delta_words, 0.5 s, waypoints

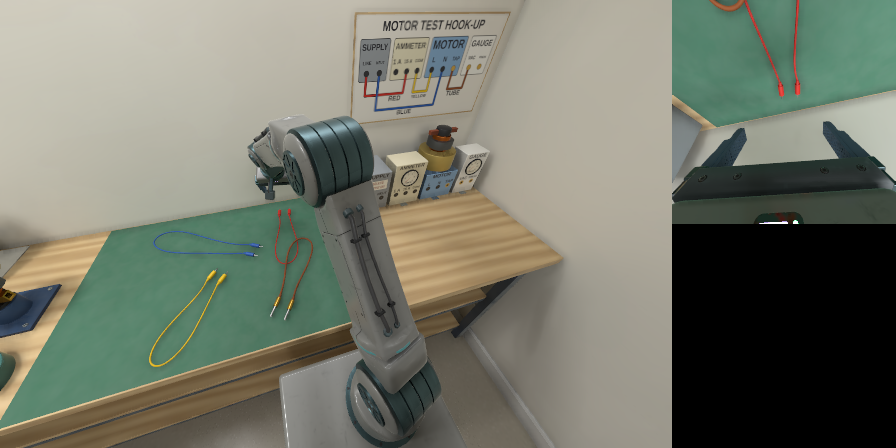R -192 461 658, -4 86 50, -100 0 -10, 110. Base. Camera 610, 0 69 72, 100 0 0

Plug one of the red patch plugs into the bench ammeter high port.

R right 2 down 64 away 6 tipaway 0 close 75
